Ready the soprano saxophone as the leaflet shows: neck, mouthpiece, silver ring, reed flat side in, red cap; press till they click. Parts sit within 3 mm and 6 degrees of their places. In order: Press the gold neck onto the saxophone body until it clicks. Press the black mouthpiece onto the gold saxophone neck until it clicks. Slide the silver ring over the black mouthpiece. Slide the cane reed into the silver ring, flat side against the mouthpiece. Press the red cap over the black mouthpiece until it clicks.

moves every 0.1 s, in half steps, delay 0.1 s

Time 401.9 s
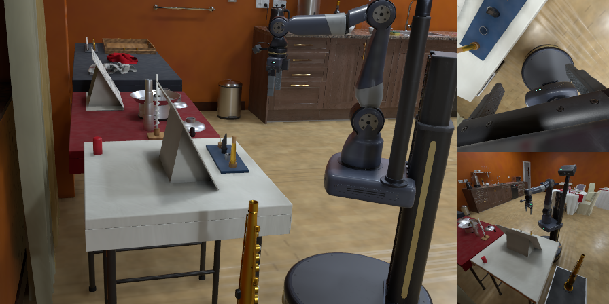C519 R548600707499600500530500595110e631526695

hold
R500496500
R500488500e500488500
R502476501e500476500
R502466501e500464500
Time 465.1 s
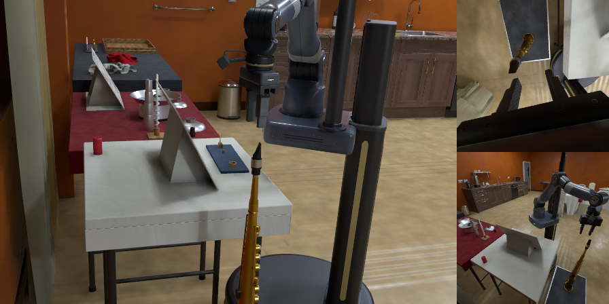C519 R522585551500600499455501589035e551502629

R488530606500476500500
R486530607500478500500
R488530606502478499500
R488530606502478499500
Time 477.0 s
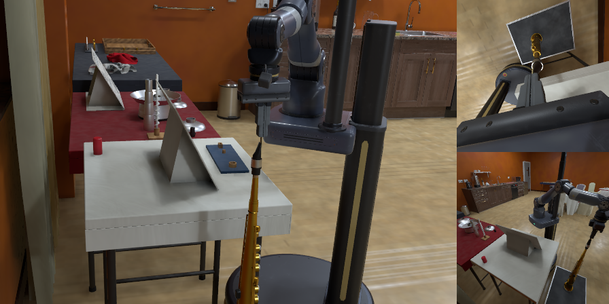C519 R525589534503600500403503476000e550519614

R501504502
R501504502
R501506502
R499508502
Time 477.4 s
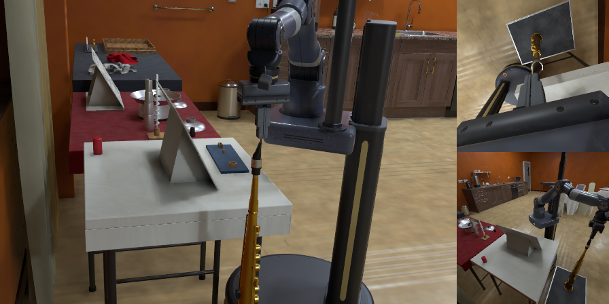C519 R526590534503600500403503476000e550519614

R499508502
R499508502
R501506502
hold
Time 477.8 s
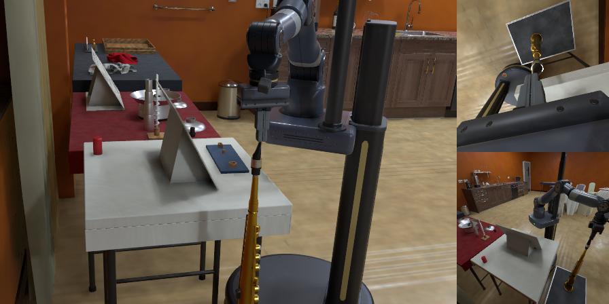C519 R525592534503600500403503476000e549520614

R501500502
hold
hold
R499500502500500500515
hold
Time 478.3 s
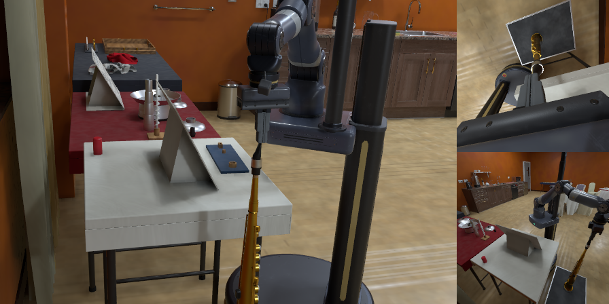C519 R526592534503600500403503476000e549520614

hold
hold
hold
hold
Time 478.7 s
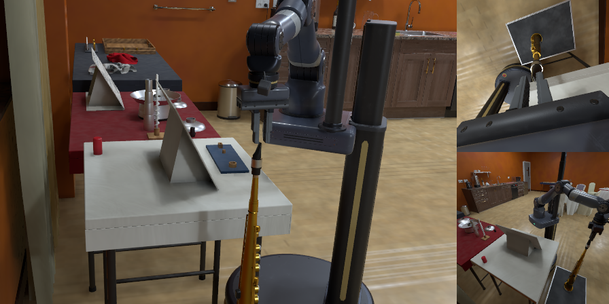C519 R525592534503600500403503476015e549520614

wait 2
R490480507498510499500
R474468516498522499500
R447478531496528499500
R424496544496528501540
